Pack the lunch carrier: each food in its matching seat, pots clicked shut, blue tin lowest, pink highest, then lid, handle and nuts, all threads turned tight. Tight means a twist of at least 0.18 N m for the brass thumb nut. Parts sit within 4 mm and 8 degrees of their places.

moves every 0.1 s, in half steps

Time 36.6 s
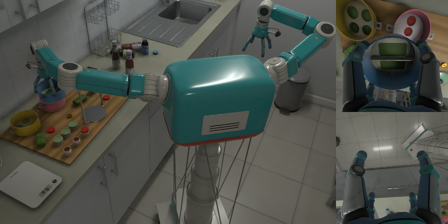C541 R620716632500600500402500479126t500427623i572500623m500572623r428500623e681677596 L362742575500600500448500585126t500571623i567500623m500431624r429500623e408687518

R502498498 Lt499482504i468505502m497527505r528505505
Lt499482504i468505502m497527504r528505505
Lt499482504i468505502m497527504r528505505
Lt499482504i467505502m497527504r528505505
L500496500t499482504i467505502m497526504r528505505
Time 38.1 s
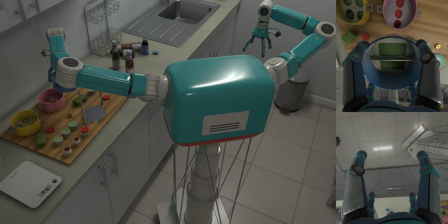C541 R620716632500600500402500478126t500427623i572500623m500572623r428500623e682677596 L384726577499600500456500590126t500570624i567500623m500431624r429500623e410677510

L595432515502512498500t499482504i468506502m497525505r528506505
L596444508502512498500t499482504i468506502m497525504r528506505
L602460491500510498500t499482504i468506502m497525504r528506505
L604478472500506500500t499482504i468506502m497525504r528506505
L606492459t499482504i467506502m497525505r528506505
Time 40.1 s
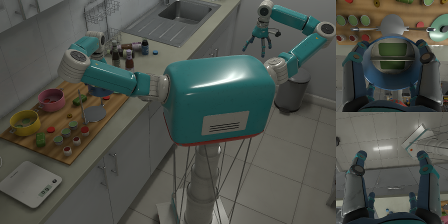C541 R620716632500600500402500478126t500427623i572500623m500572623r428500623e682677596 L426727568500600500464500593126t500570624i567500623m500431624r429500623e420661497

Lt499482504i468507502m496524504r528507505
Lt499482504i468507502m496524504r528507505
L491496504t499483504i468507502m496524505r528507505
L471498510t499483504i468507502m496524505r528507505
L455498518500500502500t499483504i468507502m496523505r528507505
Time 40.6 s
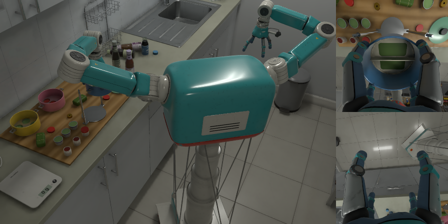C541 R620716631500600500402500478126t500427623i572500623m500572623r428500623e682677596 L422727570500600500464500593126t500570624i567500623m500431624r429500623e420662498

L442500525t499482504i468507502m496524504r528507505
L440502525t499482504i468507502m496524504r528507505
L447510521t499482504i468507502m496523504r528507505
L464520514502500502500t499483504i468507502m496523505r528507505
L485532505t499483504i468507502m496523505r528507505
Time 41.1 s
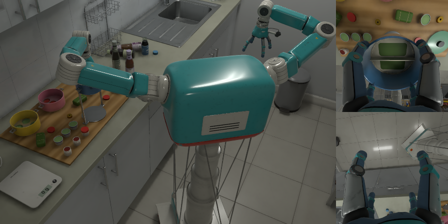C541 R620716632500600500402500478126t500427623i572500623m500572623r428500623e682677596 L409730575500600500464500593126t500570624i567500623m500431623r429500623e415668503

L498536498t499483504i468507502m496523505r528507505
L502536498t499482504i468507502m496523504r528507505
L500526500t499482504i468507502m496523504r528507505
L500512500t499482504i468507502m496523504r528507505
Lt499483504i468507502m496523504r527507505
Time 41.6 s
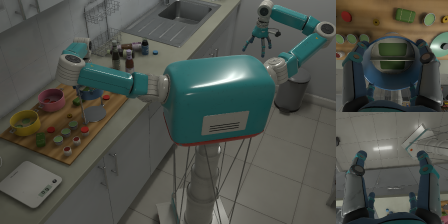C541 R620716632500600500402500478126t500427623i572500623m500572623r428500623e682677596 L409738576499600501464499593126t500570624i567500623m500431623r429500623e414670504

Lt499483504i468507502m496523505r527507505
Lt499483504i468507502m495523505r527507505
Lt499483504i468507502m495523505r528507505
L502498498t499482504i468507502m495523504r528507505
L502514498t499482504i468507502m495523504r527507505
L500534498t499483504i468507502m495523504r527507505
L500560500t499483504i468507502m495522504r527507505
L500580498t499483504i468507502m495522504r527508505
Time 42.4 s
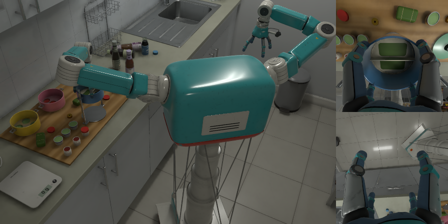C541 R620716632500600500402500478126t500427623i572500623m500572623r428500623e682677596 L409746575499600501464499593126t500570624i567500623m500431623r428500623e413672505

L502592498t499483504i468507502m495522505r527508505
L502590498t499483504i468507502m495522505r527508505
L500578498t499483504i468507502m495522505r527508505
L500562500t499482504i468507502m495522504r527508505
L502542500t499482504i468508502m495522504r527508505
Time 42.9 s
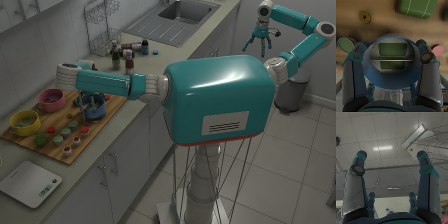C541 R620716632500600500402500478126t500427623i572500623m500572623r428500623e682677596 L409768576499600501464499593126t500570624i567500623m500430624r428500623e409683510

L502526498t499486503i474503503m497518504r522503505
L500512498t500495502i490502502m499506502r508502503
Lt500501500i501500500m500499500r499500500
Lt500502500i502500500m500498500r498500500
Lt500502499i503500500m500497499r498500499
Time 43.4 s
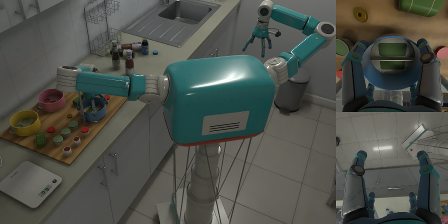C541 R620716632500600500402500478126t500427623i572500623m500572623r428500623e682677596 L409772576499600501464499593126t500573623i570500623m500428623r426500622e408685511

Lt500503499i503500501m500497499r497500499
Lt500508495i510500496m500492496r493500496
hold
Lt500504497r497500498
hold
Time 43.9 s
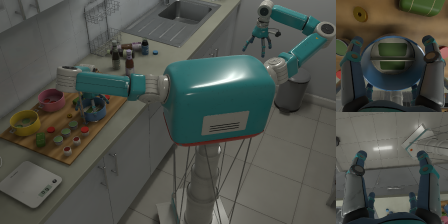C541 R620716632500600500402500478126t500427623i572500623m500572623r428500623e682677596 L409772575499600501464499593126t500581618i579500619m500420619r419500619e408685510

hold
L500496500
L500480500
L500462498
L497438496
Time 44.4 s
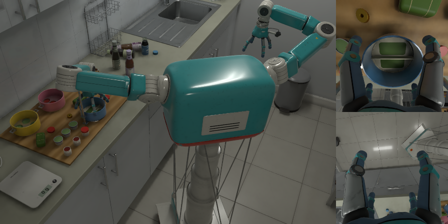C541 R620716632500600500402500478126t500427623i572500623m500572623r428500623e681677596 L409769575499600501464499593126t500581618i580500619m500420619r420500619e409683510

L494418493
L486402482
L479396476
L472394473
L470396474e526458468
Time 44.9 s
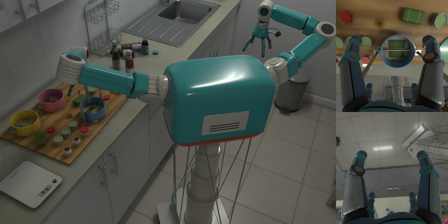C541 R620716631500600500402500478126t500427623i572500623m500572623r428500623e682677596 L404744571499600501464499593126t500581618i580500619m500420619r420500619e416667502

L472402473
L474410475
L481432479498500498500
L487454486
L493476495
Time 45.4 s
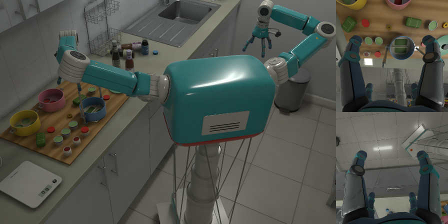C541 R620716631500600500402500478126t500427623i572500623m500572623r428500623e682676596 L398724565500600500464500593126t500581618i580500619m500420619r420500619e420661497

L498492498
hold
hold
hold
Lt500499501i503500499m500501500r497500499
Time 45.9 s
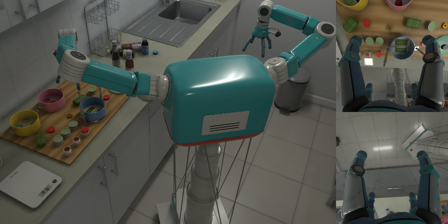C541 R620716631500600500402500478126t500427623i572500623m500572623r428500623e682676596 L398723565500600500464500593126t500581618i580500619m500420619r420500619e420661497

Lt500496503i507500496m500504502r493500496
Lt500494504i512500492m500506503r490500494
Lt500493504m500506504r488500492
Lm500505503r490500493
Li504500498
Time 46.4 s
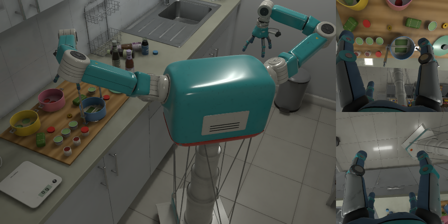C541 R620716632500600500402500478126t500427623i572500623m500572623r428500623e682676596 L398723565500600500464500593126t500573623i592500611m500426622r406500610e420661497

hold
Li503500498
L497498496500498500500t500496500m500505500
L484508483500486500500t500488500m500512500
L471522467500472500500m500512500
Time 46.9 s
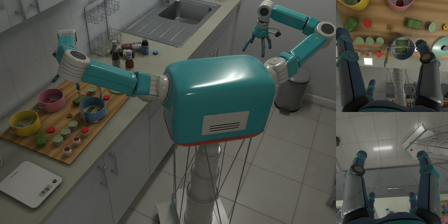C541 R620716632500600500402500478126t500427623i572500623m500572623r428500623e682676596 L397724564500600500460500592121t500567624i596500609m500433624r404500609e421660496

L452538449500454500500t500490500m500511500
L435552434500438502500t500493500m500511500
L427562427500432502500t500495500m500511500
L428568429500432500500t500495500m500511500
L428572431500432500500t500494500m500511500
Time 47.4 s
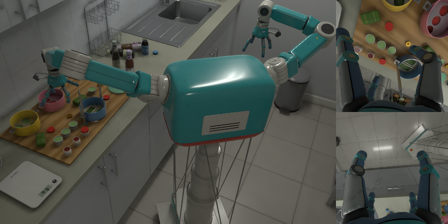C541 R620716631500600500402500478126t500427623i572500623m500572623r428500623e682676596 L382737550500600500422500563093t500555624i596500608m500449623r404500609e422659495

L430574431500432502500t500493500m500511500
L430574431500432502500t500492500m500512500
L433572432500432502500t500492500m500511500
L435572436500434502500t500492500m500505500
L443570441500440502500t500491500m500505500
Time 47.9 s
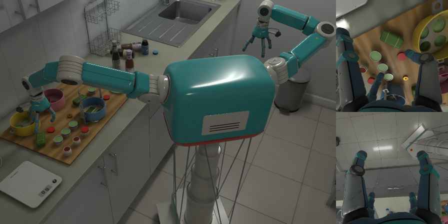C541 R620716631500600500402500478126t500427623i572500623m500572623r428500623e682676596 L362760530500600500400500498064t500543624i596500608m500465624r404500609e416668500

L458558458498458500500t500494499m500502499
L477542476498476500500t500495499i499500501m500510498r501500500
L492522489t500496500i499500500m500501500r500500499
L497506496500498502500t500498500m500502500r499500499
Lt500491498i499500501m500509497r501500501
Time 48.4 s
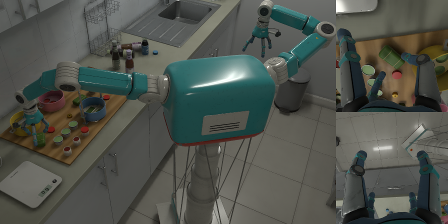C541 R620716632500600500402500478126t500427623i572500623m500572623r428500623e682676596 L355770524499600500403499476051t500535623i594500611m500470623r404500609e412676502

Lt500497500i503500497m500498500r499500500
Li503500497
Lt500502501i503500497
Li502500498
Li502500498
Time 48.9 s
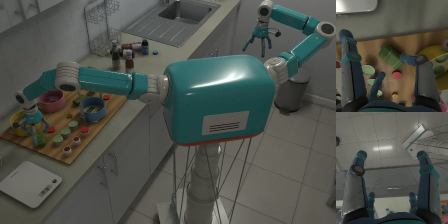C541 R620716631500600500402500478126t500427623i572500623m500572623r428500623e682676596 L355770524499600500403499476049t500532623i593500611m500469623r403500608e412676502

hold
Li502500498
Li502500498
Li502500498
L502500500i504500496
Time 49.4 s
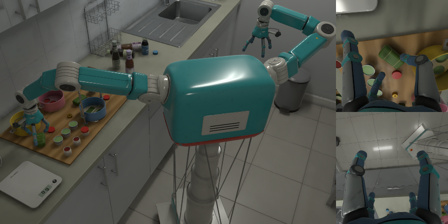C541 R620716631500600500402500478126t500427623i572500623m500572623r428500623e682676596 L355770524499600500403499476050t500532623i591500613m500468623r403500608e412676502

L504512499
L504526499502498498500
L504538501
L502542500
L502534498
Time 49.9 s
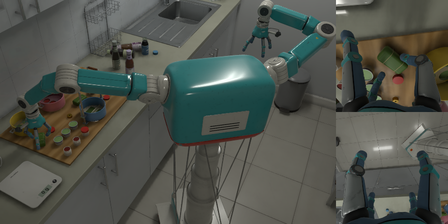C541 R620716631500600500402500478126t500427623i572500623m500572623r428500623e682676596 L356777525501600500403501475050t500532623i592500612m500468623r403500608e410681504

L502524500t500496500m500503500
L500512500t500495500m500504500
L500506500t500495500m500504500
Lt500495500m500504500
Lt500495500m500504500
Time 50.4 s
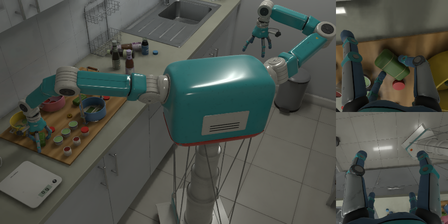C541 R620716631500600500402500478126t500427623i572500623m500572623r428500623e682676596 L356781525500600500403500475041t500527623i592500612m500472623r403500608e410683504

Lt500497500m500504500
Lt500499500m500500501
Lt500497498i503500497m500505498r501500501
Li501500499r503500503
Lt500496499m500506498r504500504
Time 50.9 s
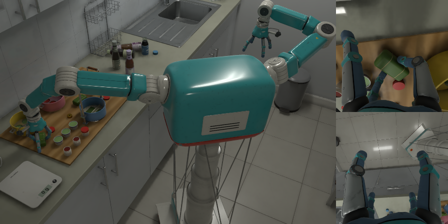C541 R620716631500600500402500478126t500427623i572500623m500572623r428500623e682676596 L356781525500600500403500475037t500524623i591500613m500474623r404500609e410683504

Li501500500
Lr503500502
Lt500496499i500500499r502500502
Li499500501r503500502
Li496500503r503500502
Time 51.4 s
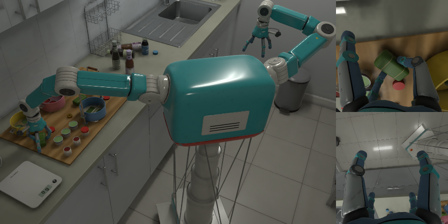C541 R620716631500600500402500478126t500427623i572500623m500572623r428500623e682676596 L356781525500600500403500475036t500524623i591500613m500474623r409500613e410683504

L500494498
L500480498i499500501r503500502
L503464504i499500500
L517452523500508502500
L534450546498516502500i500500499
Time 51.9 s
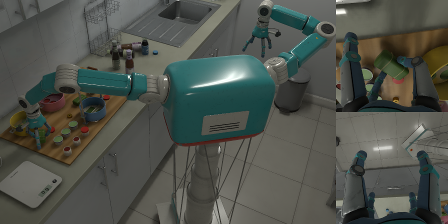C541 R620716631500600500402500478126t500427623i572500623m500572623r428500623e682676596 L357775527500600500403500477036t500524623i587500616m500474623r413500616e411678503

L553456575499524504500i499500501
L565462595499528506500
L569466604500532508500
L567468606500532508500
L566468609502532508500
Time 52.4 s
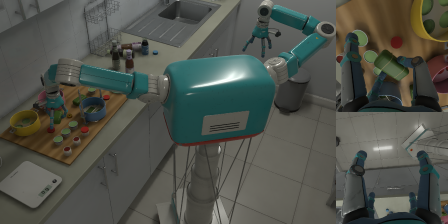C541 R620716631500600500402500478126t500427623i572500623m500572623r428500623e682676596 L374765551493600500400493504036t500524623i586500616m500474623r413500616e414671502

L567470606502534508500
L579472596502534508500
L591474581502532510500
L599482561504528509500
L597494543504524507500
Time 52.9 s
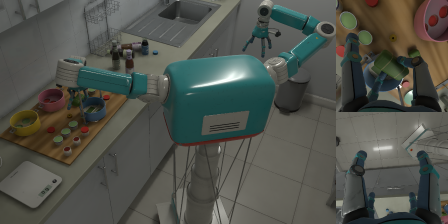C541 R620716632500600500402500478126t500427623i572500623m500572623r428500623e682676596 L396759574485599505407484532036t500524623i586500616m500474623r413500616e412675506

L569512524503516504500
L537526513502508502500
L513522501
L504508499500502500500
hold
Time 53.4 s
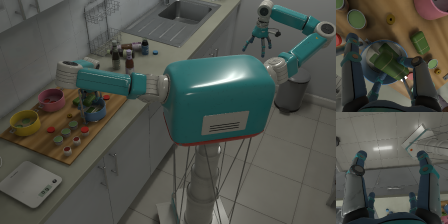C541 R620716632500600500402500478126t500427623i572500623m500572623r428500623e682676596 L406763578483598508410481539036t500524623i586500616m500474623r413500616e410679509

hold
hold
hold
L500496498
hold
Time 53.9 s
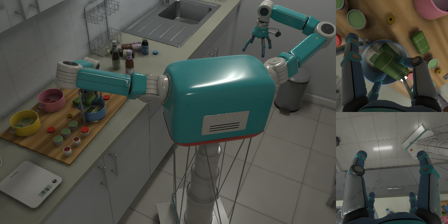C541 R620716632500600500402500478126t500427623i572500623m500572623r428500623e682676596 L406763578483598508410481540036t500524623i586500616m500474623r413500616e410679509

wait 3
L495506497500502500500
L493516495500504500500
L493524495
L495530497500502502500
L497536496
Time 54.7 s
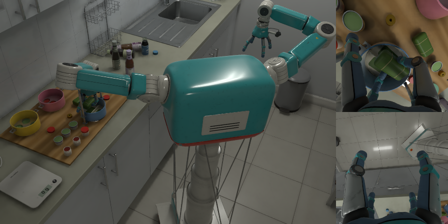C541 R620716632500600500402500478126t500427623i572500623m500572623r428500623e682676596 L404767578483598508411481541036t500524623i586500616m500474623r413500616e409681509

L500538498
L500532498
L502524498
hold
L502502500t500497499i501500499m500505499
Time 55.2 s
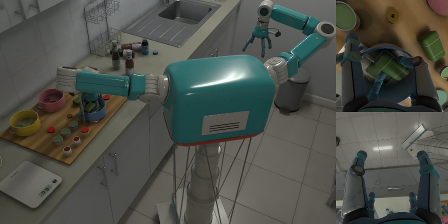C541 R620716632500600500402500478126t500427623i572500623m500572623r428500623e682676596 L404776577483598508411481542036t500524623i586500616m500474623r413500616e408686511

Lt500499500i501500500m500502500
L500500500t500501500i500500501m500499500
Lt500502500m500498500
Lt500502500
Lt500503500i503500497m500499500r497500498
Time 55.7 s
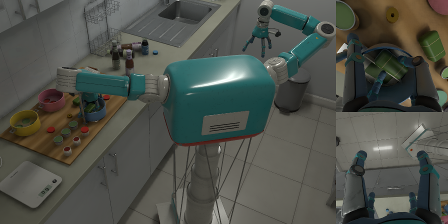C541 R620716632500600500402500478126t500427623i572500623m500572623r428500623e682676596 L404776578482598508411481542041t500526623i585500617m500472623r413500616e408686511

Li507500495r495500497
L500494498i505500496
L500478498i505500496r497500497
L500456500i506500495r497500497
L492432502500498498500r496500497
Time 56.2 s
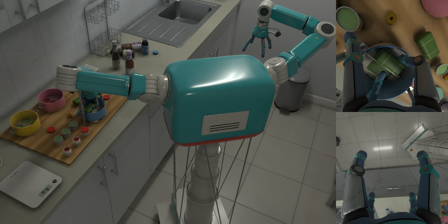C541 R620716632500600500402500478126t500427623i572500623m500572623r428500623e682676596 L404770577483598508411481542042t500528623i590500614m500472623r408500612e409683510

L481412506497496496500r496500497
L469402509496494493500i506500495r497500498
L466400511496494489500i503500497
L483396506496496489500i503500497
L507392496496502489500i502500498
